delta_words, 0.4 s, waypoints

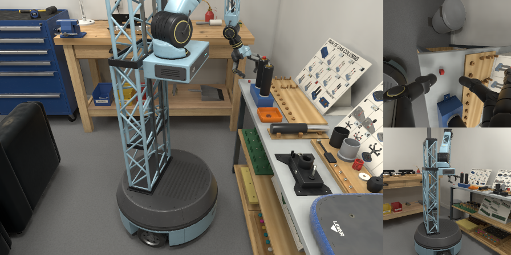R 346 629 1553, 45 89 0, 89 -45 -5, 50, tips 0 -36 170, 30 125 157, 0 37 171, -30 125 157. Base. Camera 1450, 0 55 84, 100 -1 0

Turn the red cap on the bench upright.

R right 4 up 4 near 2 tipaway 3 ccw 23 tipleft 13 close 15t500503487i500500500m500490490r500500501 B500500500
